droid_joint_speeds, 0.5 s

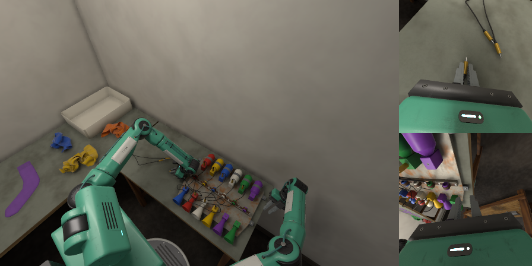R joints 96 28 -124 48 -45 97 -1, 682 -309 105, -48 21 -85, 15 -94 -31, 22. L joints 94 25 -131 94 92 -96 1, 515 282 2, -28 65 -71, 91 40 0, 10. Torso joints 626. Base. Camera 154 -285 1145, 48 44 -76, 69 -73 1

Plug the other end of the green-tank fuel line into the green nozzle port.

[0.01, 0.00, 0.00, 0.01, 0.00, 0.00, 0.00, 0.80, 0.22, 0.01, 0.09, 0.01, 0.10, -0.11, -0.03, 1.00, -0.003, 0.000, 0.000, 0.000]
